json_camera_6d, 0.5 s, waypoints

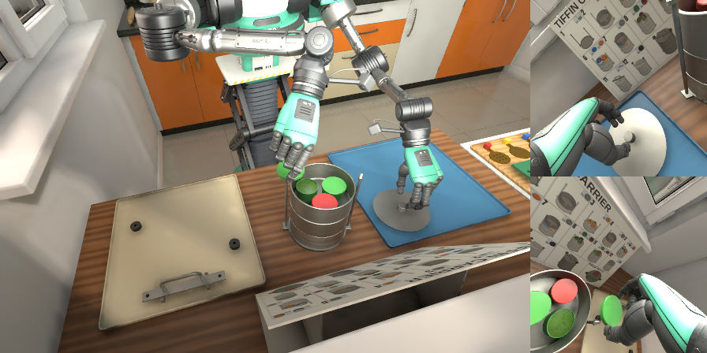R 51 -22 560, -25 67 69, -12 69 -71, 35, tips 16 11 124, 15 79 125, 6 44 71, -10 40 64, -21 39 58. L 365 53 723, 5 72 70, -18 -68 71, 35, tips 15 -22 124, 23 -72 125, 7 -72 126, -10 -40 66, -21 -39 59. Base. Camera 624, -5 -71 -70
{"right": {"position": [0.051, -0.022, 0.560], "rotation": [0.961, 0.259, 0.096, -0.115, 0.692, -0.713], "gripper": 0.035, "thumb": [0.016, 0.011, 0.124], "index": [0.015, 0.079, 0.125], "middle": [0.006, 0.044, 0.071], "ring": [-0.010, 0.040, 0.064], "little": [-0.021, 0.039, 0.058]}, "left": {"position": [0.365, 0.053, 0.723], "rotation": [-0.983, 0.157, -0.095, -0.177, -0.680, 0.711], "gripper": 0.035, "thumb": [0.015, -0.022, 0.124], "index": [0.023, -0.072, 0.125], "middle": [0.007, -0.072, 0.126], "ring": [-0.010, -0.040, 0.066], "little": [-0.021, -0.039, 0.059]}, "base": [0.000, 0.000, 0.000]}

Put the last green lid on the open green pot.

{"right": {"position": [0.091, -0.021, 0.606], "rotation": [0.883, 0.459, -0.098, -0.407, 0.646, -0.646], "gripper": 0.032, "thumb": [0.015, 0.013, 0.124], "index": [0.015, 0.076, 0.125], "middle": [0.006, 0.044, 0.071], "ring": [-0.010, 0.040, 0.064], "little": [-0.021, 0.039, 0.057]}, "left": {"position": [0.365, 0.053, 0.723], "rotation": [-0.985, 0.148, -0.092, -0.168, -0.676, 0.717], "gripper": 0.035, "thumb": [0.015, -0.022, 0.124], "index": [0.023, -0.072, 0.125], "middle": [0.007, -0.072, 0.125], "ring": [-0.010, -0.040, 0.066], "little": [-0.021, -0.039, 0.059]}, "base": [0.000, 0.000, 0.000]}
